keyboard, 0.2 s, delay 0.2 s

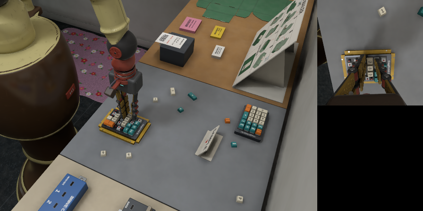R -97 732 635, 0 100 0, 90 0 -43, 23. Base. Camera 779, 0 74 67, 100 0 0

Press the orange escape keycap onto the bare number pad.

> a1 z4
